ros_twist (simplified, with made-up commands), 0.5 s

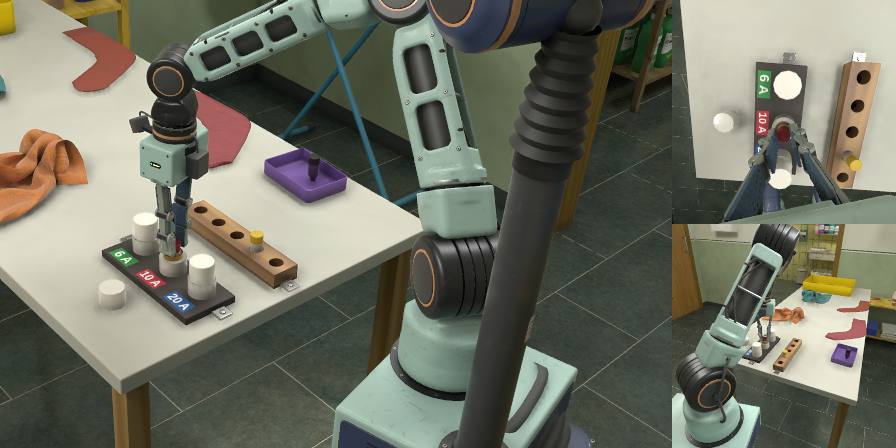R 512 -4 75, 2 1 -100, 12 -99 0, 21. Base. Camera -319 921 897, 43 -73 -53, -83 -55 8

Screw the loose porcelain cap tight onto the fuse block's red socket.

twist: {linear: {x: 0.000, y: 0.000, z: 0.000}, angular: {x: 0.00, y: 0.00, z: 0.00}}
gripper: {position: 0.040}
cmd_vel: {linear: {x: 0.000, y: 0.000}, angular: {z: 0.000}}
